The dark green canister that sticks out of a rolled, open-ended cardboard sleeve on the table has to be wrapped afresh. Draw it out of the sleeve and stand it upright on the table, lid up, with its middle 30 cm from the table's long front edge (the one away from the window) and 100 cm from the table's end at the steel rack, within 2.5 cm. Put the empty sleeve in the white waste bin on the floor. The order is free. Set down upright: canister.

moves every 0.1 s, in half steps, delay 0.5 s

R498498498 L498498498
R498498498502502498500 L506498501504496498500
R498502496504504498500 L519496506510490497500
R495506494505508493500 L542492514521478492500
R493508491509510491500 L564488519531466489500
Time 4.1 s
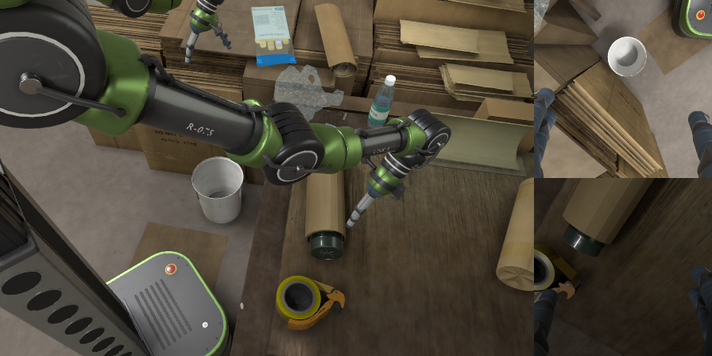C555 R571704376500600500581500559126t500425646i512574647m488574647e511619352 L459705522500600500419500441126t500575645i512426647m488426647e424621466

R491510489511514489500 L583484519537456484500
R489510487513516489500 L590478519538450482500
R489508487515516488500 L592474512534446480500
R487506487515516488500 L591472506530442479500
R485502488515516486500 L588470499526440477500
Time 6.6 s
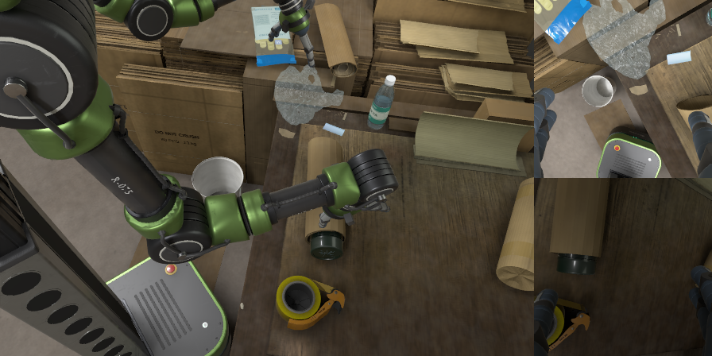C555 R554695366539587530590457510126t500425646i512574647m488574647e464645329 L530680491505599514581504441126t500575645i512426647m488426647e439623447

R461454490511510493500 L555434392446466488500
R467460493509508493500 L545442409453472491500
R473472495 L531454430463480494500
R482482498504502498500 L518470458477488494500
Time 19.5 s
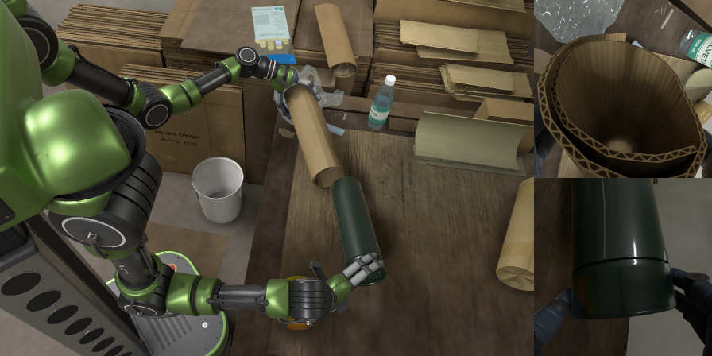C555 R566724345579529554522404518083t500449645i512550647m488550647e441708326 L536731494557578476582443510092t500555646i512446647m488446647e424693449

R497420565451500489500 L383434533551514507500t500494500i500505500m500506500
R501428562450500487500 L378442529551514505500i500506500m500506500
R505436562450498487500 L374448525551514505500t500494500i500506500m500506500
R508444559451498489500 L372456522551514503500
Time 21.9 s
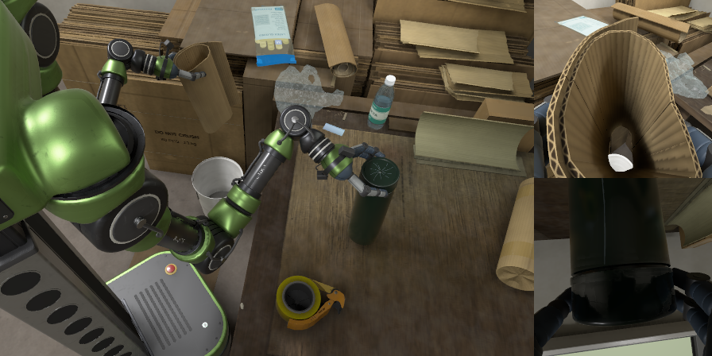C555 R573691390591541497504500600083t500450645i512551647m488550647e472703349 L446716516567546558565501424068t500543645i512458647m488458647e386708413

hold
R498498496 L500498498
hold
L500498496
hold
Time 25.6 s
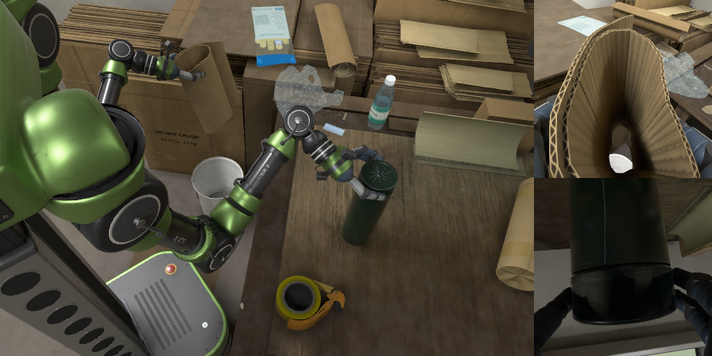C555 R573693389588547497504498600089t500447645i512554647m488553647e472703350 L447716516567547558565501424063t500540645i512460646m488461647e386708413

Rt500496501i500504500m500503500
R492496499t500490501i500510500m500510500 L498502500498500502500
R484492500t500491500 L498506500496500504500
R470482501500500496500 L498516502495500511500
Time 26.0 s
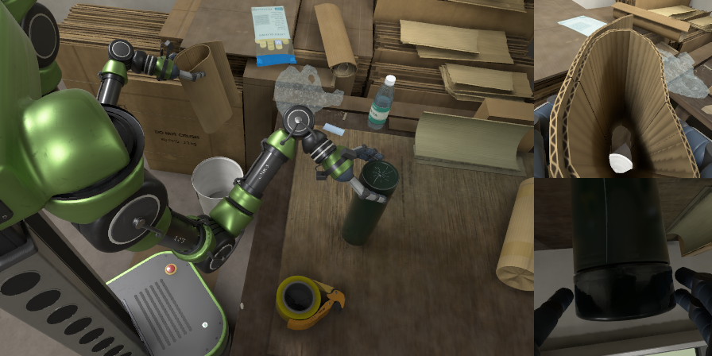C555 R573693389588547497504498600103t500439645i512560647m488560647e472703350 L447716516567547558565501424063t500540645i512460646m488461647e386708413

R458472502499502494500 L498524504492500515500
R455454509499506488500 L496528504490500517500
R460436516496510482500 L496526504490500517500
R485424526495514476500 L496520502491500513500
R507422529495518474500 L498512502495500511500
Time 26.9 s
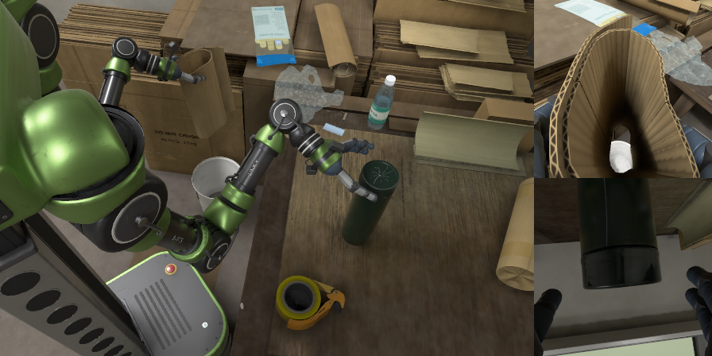C555 R565685391591540494507499600123t500429645i512570647m488570647e470702352 L446722517561557555565503424062t500540645i512461646m488461647e386708417

hold
hold
hold
hold
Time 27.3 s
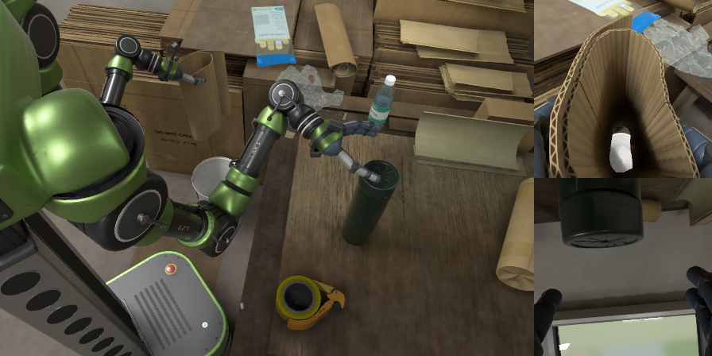C555 R569674396595529485516500599123t500429645i512570647m488570647e475699359 L446723517559560554565504424062t500540645i512461646m488461647e387708418

hold
hold
R500500498
hold
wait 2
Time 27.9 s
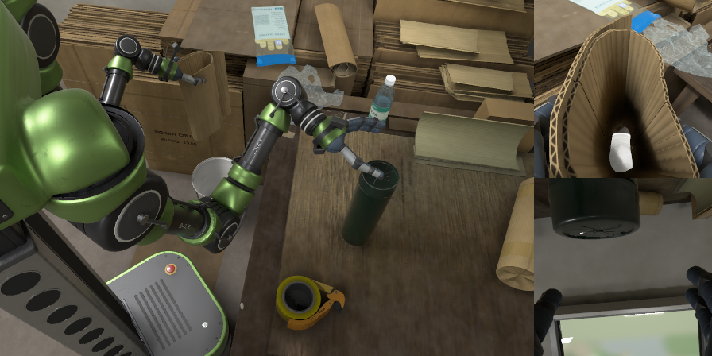C555 R569674396595528485516500599123t500429645i512570647m488570647e475699359 L446723517559560554565504424062t500540645i512461646m488461647e387708418

hold
L500502498
Re502504504 L500506498e500506502
L498510498e500512502
Re505512508 L498514498e500518502
Re507514509 L498516498e500520502
Re507518511 L500520498e500524502
Re509520511 L500524498e500528502
Re509524513 L500530498e500532502
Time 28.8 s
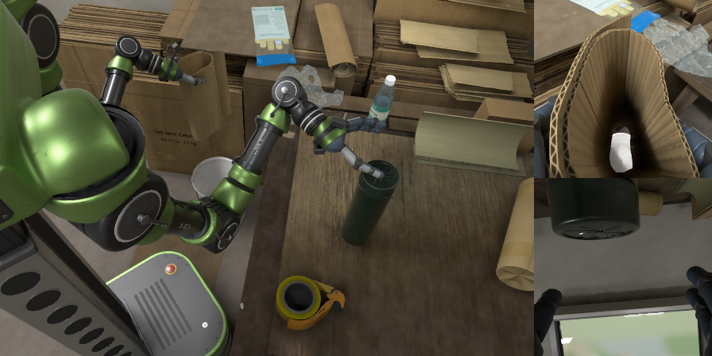C555 R569674396595528485516500599123t500429645i512570647m488570647e475699360 L446724517559560554565504424062t500540645i512461646m488461647e387709418

R498496496e512526515 L500534498e500536502
Re512528517 L498538498e500540502
Re514530519 L498540498e500542502
Re514530521 L498542498e500546502
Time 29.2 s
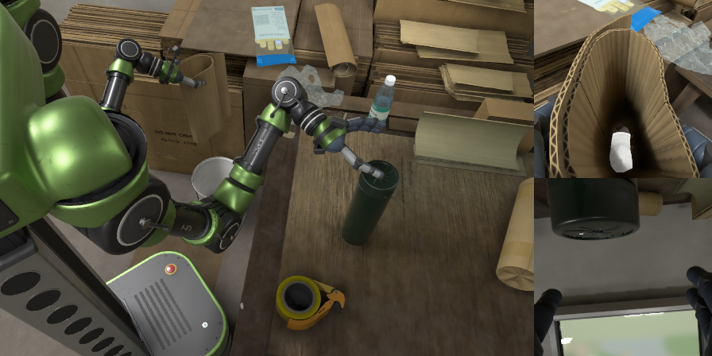C555 R569674396595528485516500599123t500429645i512570647m488570647e476702361 L446728517559560554565504424062t500540645i512461646m488461647e387713418

Re516532522 L500546498e500548502
Re517534524 L500548498e500552502
Re519534524 L500552498e500554502
Re519534526 L500552498e500554502
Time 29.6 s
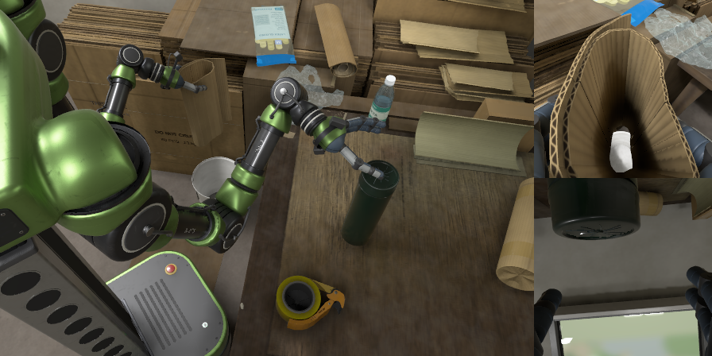C555 R569674396595528485516500599123t500429645i512570647m488570647e478707363 L446733517559560554565504424062t500540645i512461646m488461647e387719418

Re519532526 L500554498e500554502
Re519532526 L498556498e500554500
Re519530526 L498558498e500554500
Re519530526 L498560498e500554500
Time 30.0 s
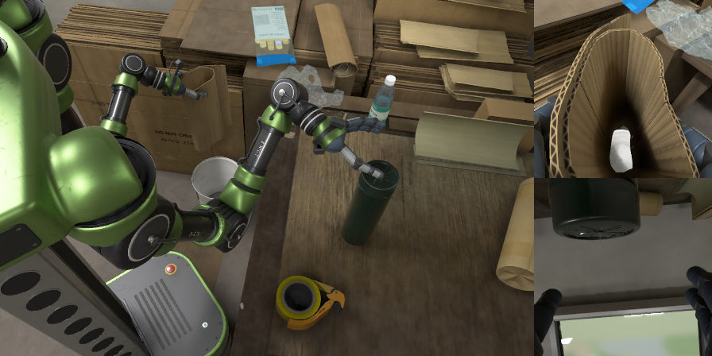C555 R569674396595528485516500599123t500429645i512570647m488570647e480712367 L446741517559560554565504424062t500540645i512461646m488461647e387727418

Re519528526 L500560498e500554500
Re519528526 L500558498e500554500
Re519526526 L500556498e500554500
Re519526526 L500552498e500554502
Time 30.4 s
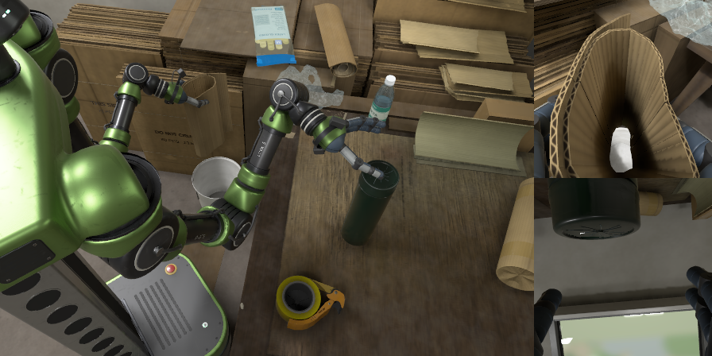C555 R569674396595528485516500599123t500429645i512570647m488570647e483718371 L446751517559560554565504424062t500540645i512461646m488461647e387736418

Re519524526 L498550498e500554502
Re519524526 L498550498e500554502
Re519522526 L498552498e500554502
Re519522526 L500550498e500554502
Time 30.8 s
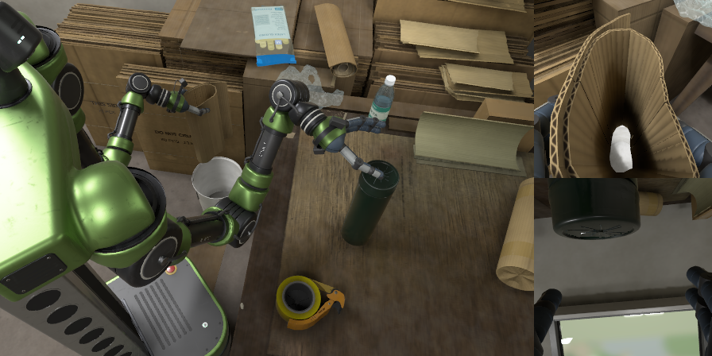C555 R569674396595528485516500599123t500429645i512570647m488570647e486722375 L446761517559560554565504424062t500540645i512461646m488461647e387745417

Re519522526 L500550498e500554502
Re519520526 L500550498e500554502
Re519520524 L500550498e500554502
Re517518524 L500546498e500554504
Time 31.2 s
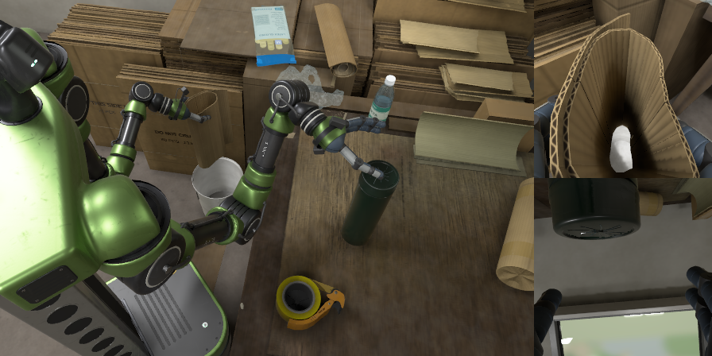C555 R569674396595528485516500599123t500429645i512570647m488570647e489727379 L446770517559560554565504424062t500540645i512461646m488461647e386754417

Re517518524 L500544500e500554504
Re516516522 L500540500e500552504
R500500498e514514519 L500538498e500546504
Re512512517 L498534498e500540502
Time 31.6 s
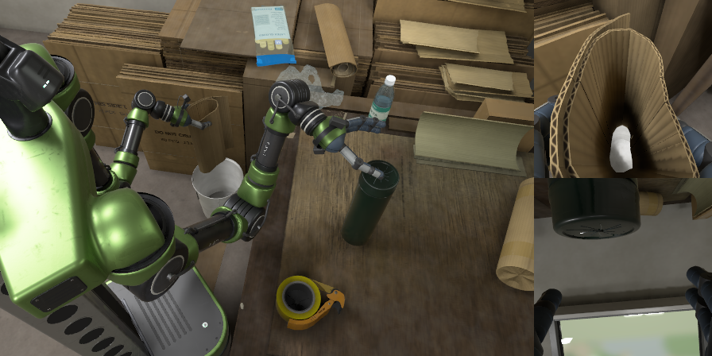C555 R569674396595528485516500599123t500429645i512570647m488570647e492730383 L446779517559560554565504424062t500540645i512461646m488461647e387763417

Re509510513 L498530498e500534502
Re507508511 L498526498e500528502
R498500496e507508509 L500522498e500524502
Re505506508 L500518498t500493500i500507500m500506500e500520502
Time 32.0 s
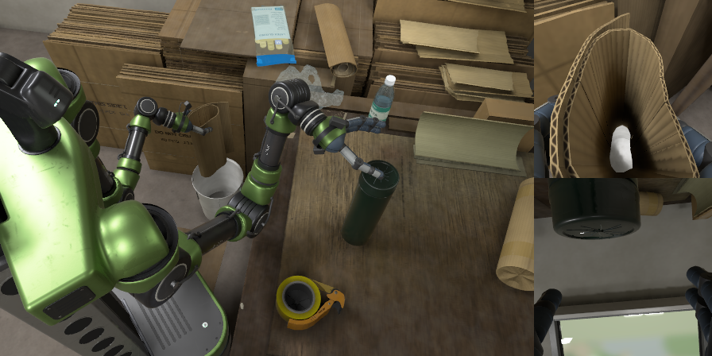C555 R569674396595528485516500599123t500429645i512570647m488570647e495733387 L446787517559560554565504424062t500540645i512461646m488461647e387771418

L500516498e500516502
R500500498 L500510498
L500506498
hold
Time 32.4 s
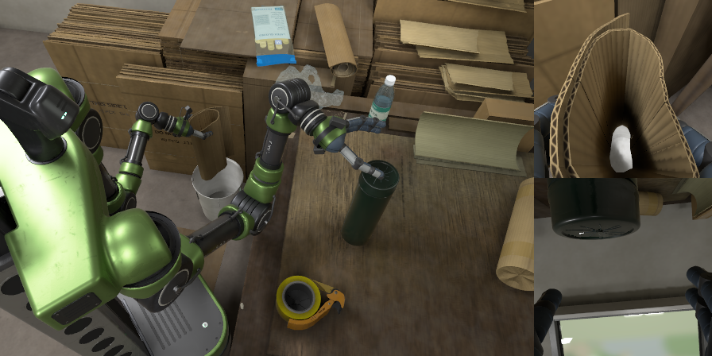C555 R569674396595528485516500599123t500429645i512570647m488570647e496734389 L446791517559560554565504424062t500540645i512461646m488461647e387777418

hold
hold
L494514503
L490532505
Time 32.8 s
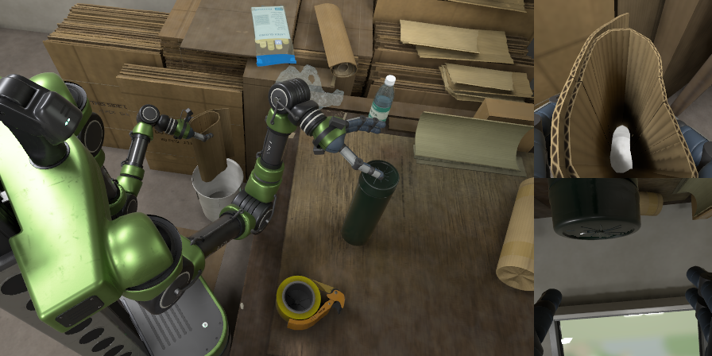C555 R569674396595528485516500599123t500429645i512570647m488570647e497735390 L446794517559560554565504424059t500538646i512462647m488462647e387779418

L489570507
L492602505
L494628503
L498636500
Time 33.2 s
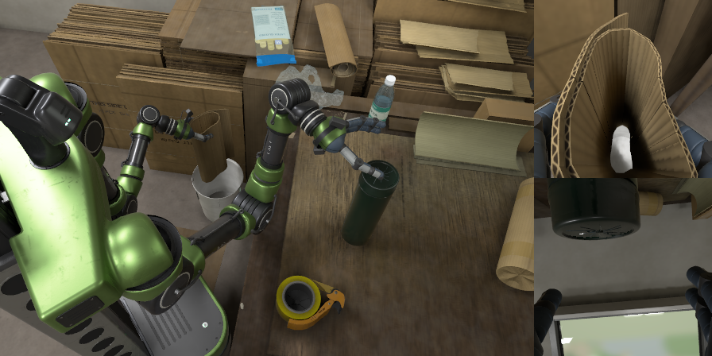C555 R569674396595528485516500599123t500429645i512570647m488570647e497735390 L446795517559560554565504424058t500538646i512462647m488463647e387779418

L498638500
L500638500
L500634500
L500630498
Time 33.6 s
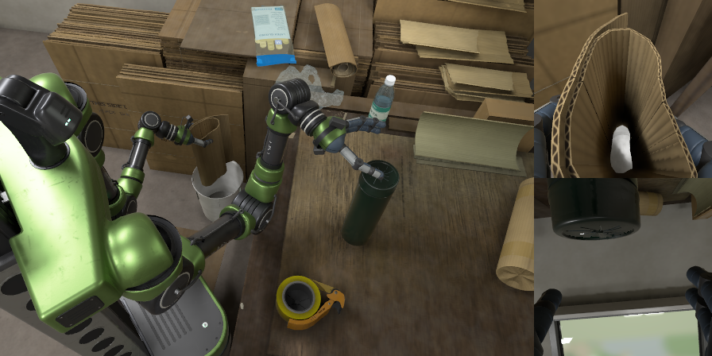C555 R569674396595528485516500599123t500429645i512570647m488570647e497735390 L445809519559560554565504424058t500538646i512462647m488463647e386779417

L502628498
L502628502
L505634506
R500500504 L507626509t500492499i500502500
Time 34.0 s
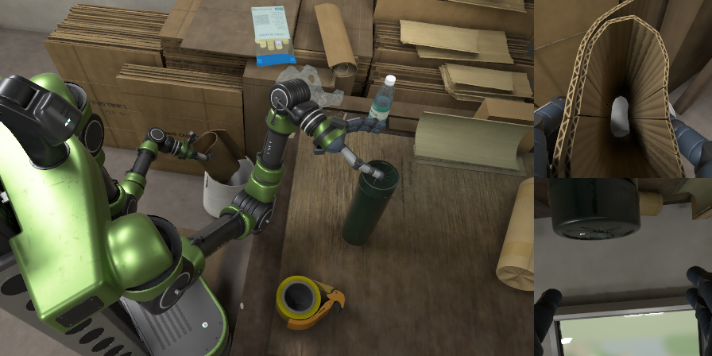C555 R569674396595528485516500599123t500429645i512570647m488570647e497735390 L445831519559560554565504424057t500538646i512463647m488463647e387779419

R498498500 L505606506
L502600500
L503600494
R503502510 L500506502498500500500
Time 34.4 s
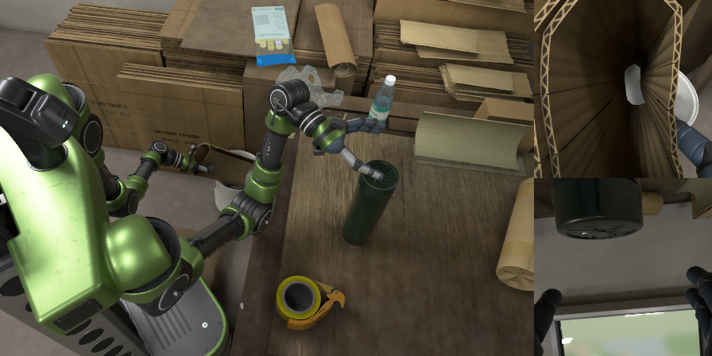C555 R569674396595528485516500599123t500429645i512570647m488570647e497735390 L445853519561559553564502424059t500542646i512466646m488467647e388778427

R505504512 L506500497
L508492503
R500496500 L504496504
hold
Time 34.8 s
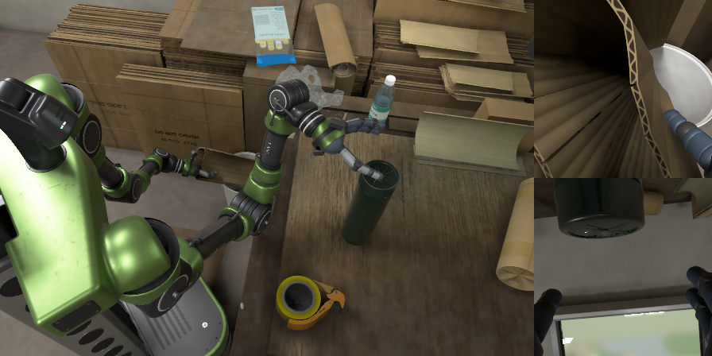C555 R568673394595528485516499599123t500429645i512570647m488570647e496735390 L443859521565557551564495424071t500552644i512461646m488467647e389775440

L500500502
R498500500 L500500502
L498500500
L498498500
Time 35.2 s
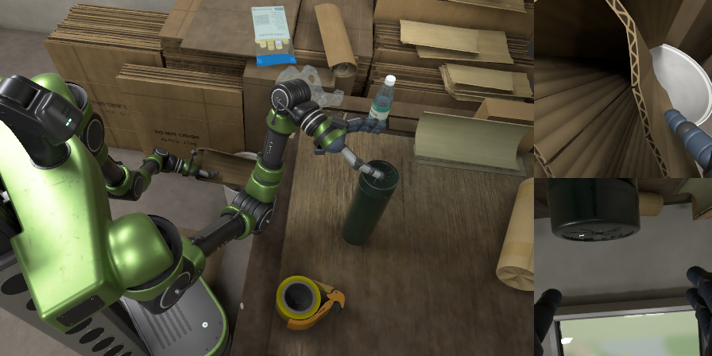C555 R569674396595528485516500599123t500429645i512570647m488570647e497735390 L445858521566557550564494423067t500549645i512463646m488467647e389776438

L502496500
L502494500
hold
L502496500
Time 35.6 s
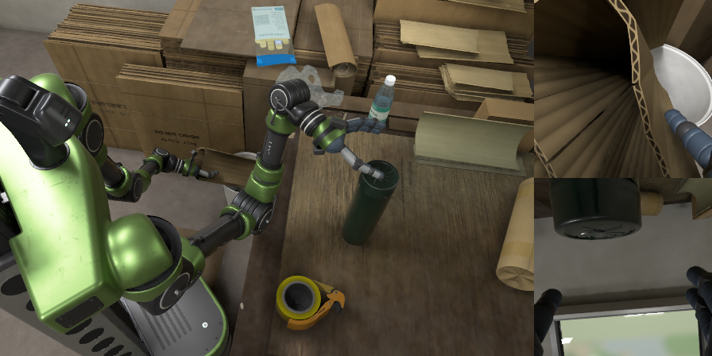C555 R569674396595528485516500599123t500429645i512570647m488570647e497735390 L445858521565557551564496423067t500550645i512464646m488467647e389776437

hold
hold
L500498502
hold
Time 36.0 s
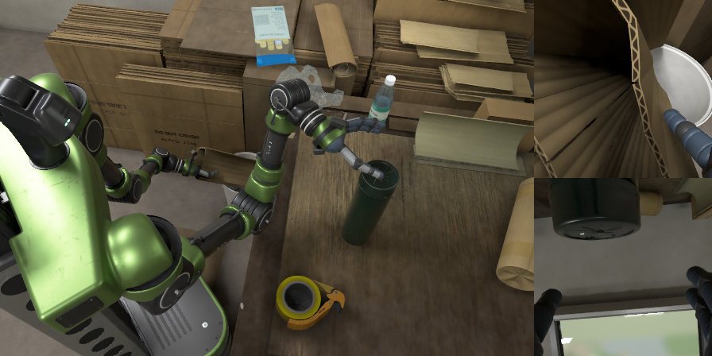C555 R569674396595528485516500599123t500429645i512570647m488570647e497735390 L445857520565557551564496423066t500548645i512464646m488467647e389776436

hold
L500496502
L500490504501498506500
L505478506499498512500
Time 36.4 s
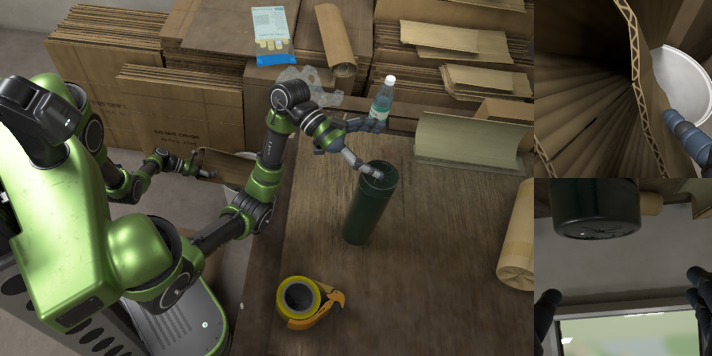C555 R569674396595528485516500599123t500429645i512570647m488570647e497735390 L445857520565557551564497423065t500548645i512464646m488467647e389776435

R498498498 L511464507496498517500
L517452504492496523500
L522444500489492525500
L529442493487486528500t500493499
R500500498 L535440486485480528500t500494499i500504499m500501499
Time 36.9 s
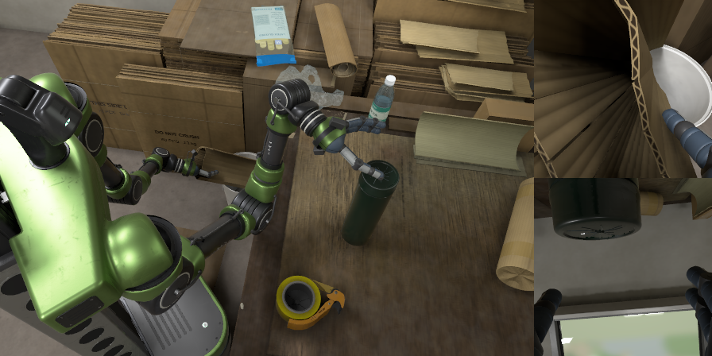C555 R569674396595528485516500599123t500429645i512570647m488570647e497735390 L445856520564558551564497423063t500546646i512465646m488467647e389777434

L540444482483474528500
L542448477483470526500
L544454477482466524500
L544460477482464522500i500500501m500501500
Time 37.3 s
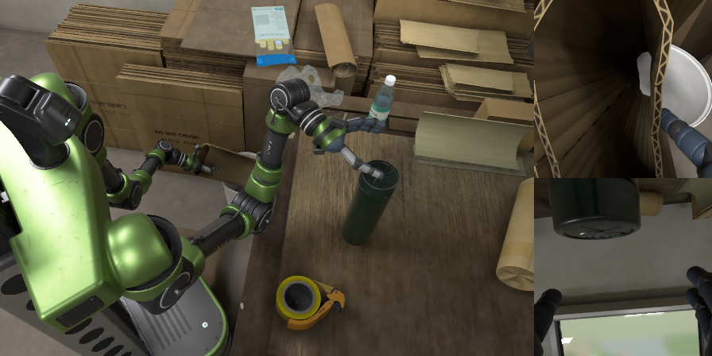C555 R569674396595528485516500599123t500429645i512570647m488570647e497735390 L447849521556567549566500424056t500539645i512466646m488467647e389778428

L544466479484462520500
L544472481484462518500
L545476485484460516500
L543480489482460516500
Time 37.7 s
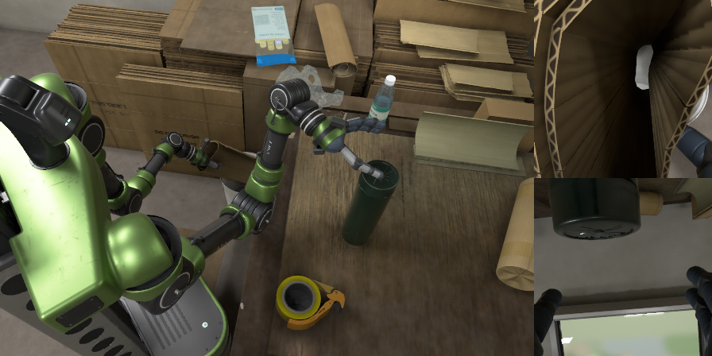C555 R569674396595528485516500599123t500429645i512570647m488570647e497735390 L454840517535581547576504435054t500539645i512469645m488467646e389778423

L542482496481460514500
L540486502479460514500i500499500
L539492506477460514500
L535496512477460514500
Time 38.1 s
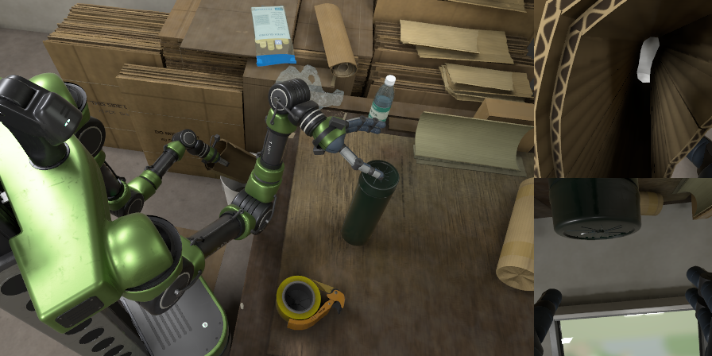C555 R569674396595528485516500599123t500429645i512570647m488570647e496735390 L459836514520587545586507449055t500539645i512468646m488467646e391778423

L532502521475462515500t500494500m500500501
L527508529471464515500
L524512538469470515500
L517516544467474516500
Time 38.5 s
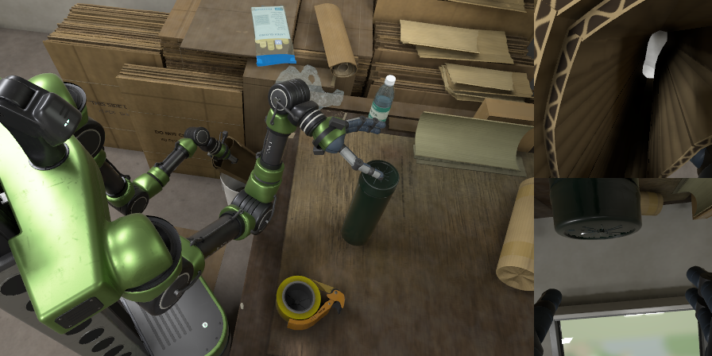C555 R569674395595528485516500599123t500429645i512570647m488570647e496735390 L465832512506593537594507467054t500539645i512468646m488467646e396777428

L511522543471482515500
L504522538477488514500
L501516526
hold
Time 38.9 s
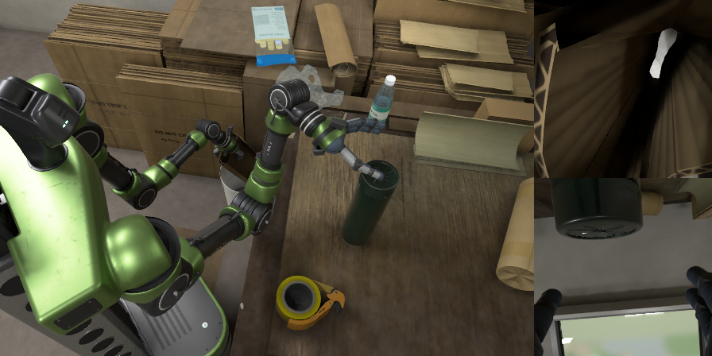C555 R569674395595528485516499599123t500429645i512570647m488570647e496735390 L471829515495597522599508487055t500539645i512468646m488467647e404774437

L497524510495496511500
L495526509
R500500504
hold
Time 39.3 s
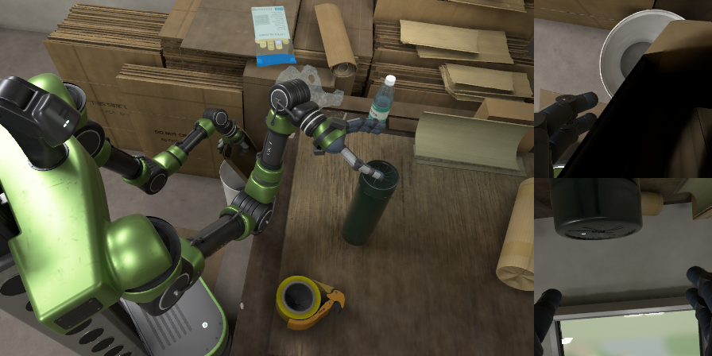C555 R569674395595528485516500599123t500429645i512570647m488570647e497735390 L472829520491599509599509492055t500539645i512467646m488467647e410770447

hold
L496520504t500494500i500499500
L496512500m500499500
L496506498t500495500
L494502499i500499500
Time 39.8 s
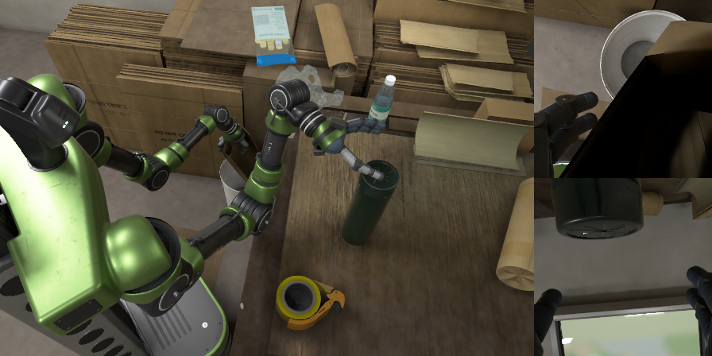C555 R569674395595528485516499599123t500429645i512570647m488570647e497735390 L472829520491599509599510492055t500539645i512467646m488467647e410769448

L494502499
L494502499
L494496497
L489490495m500499500
R498500500 L481486492
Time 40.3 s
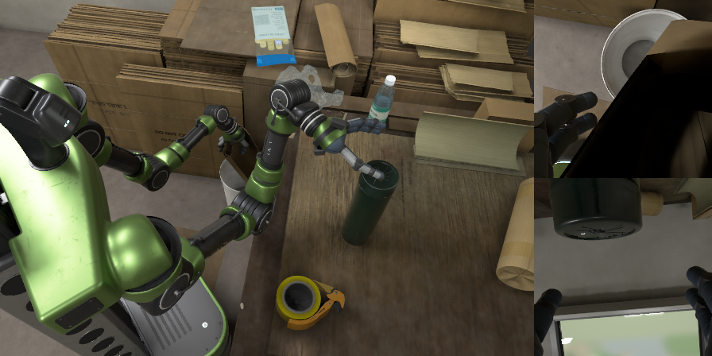C555 R569674395595528485516500599123t500429645i512570647m488570647e497735390 L472829520490599508599511492056t500540645i512467646m488467647e410770447

L475484491
L471488489t500492499i500502500m500502499
L477492492
L485496494i500503500m500503500
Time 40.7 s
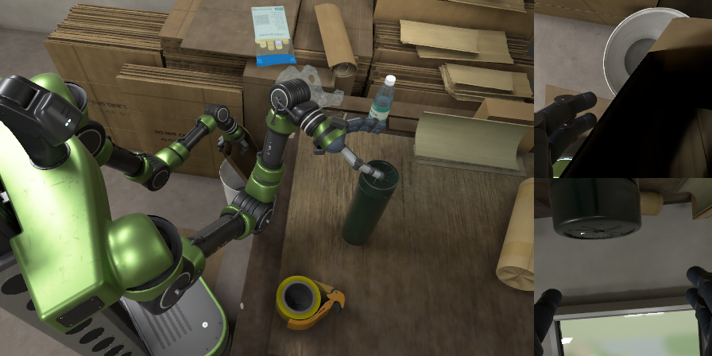C555 R569674396595528485516500599123t500429645i512570647m488570647e497735390 L472828520488599507599512492056t500540645i512466646m488467647e410770447

Li500502500
hold
hold
L500498498500500500500
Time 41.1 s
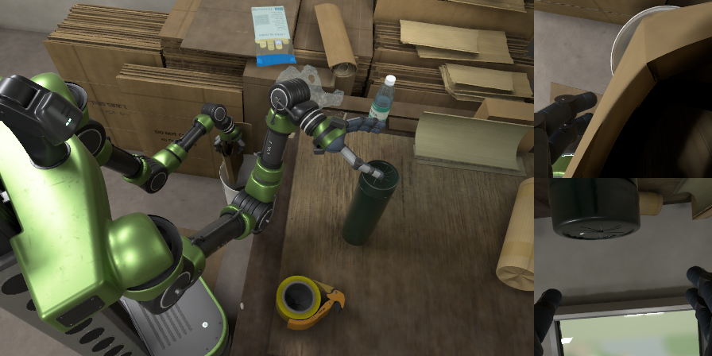C555 R569674396595528485516500599123t500429645i512570647m488570647e496735390 L468826518487599507599513493051t500536645i512467646m488468646e407771445

hold
L503498494
L505498489
L507496487t500494500i500503500m500502500
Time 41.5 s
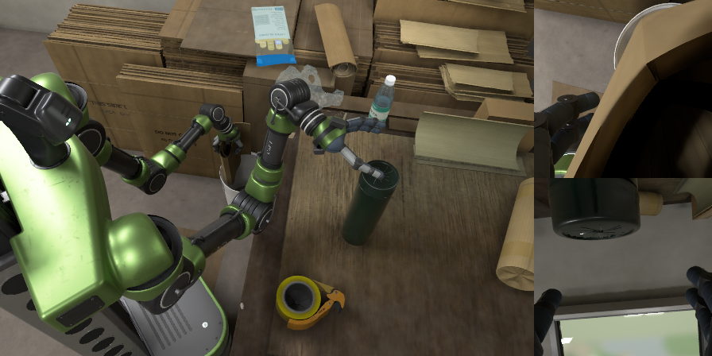C555 R569674396595528485516500599123t500429645i512570647m488570647e496735390 L467826518487599506599514493049t500536645i512469646m488469646e407771445

L509496487500498500500
L509496487498496500500t500494500m500503500
Lt500494499i500503499m500503499
Lm500503499
Lt500495499i500503500m500503500
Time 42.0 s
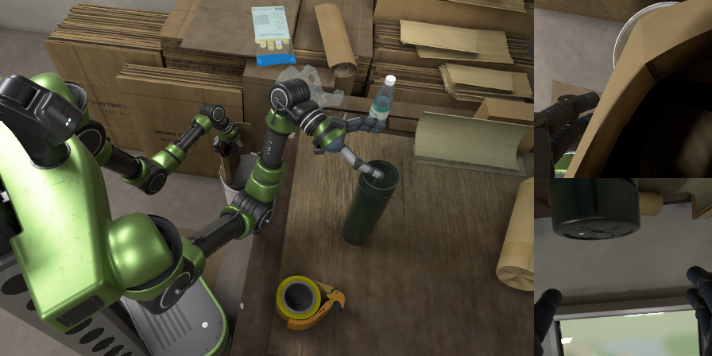C555 R569674396595528485516500599123t500429645i512570647m488570647e496735390 L467826517487599506599513493048t500534645i512469646m488469646e407771444

L500498498500500500500t500495499
L502498496
L505498493
L509496491
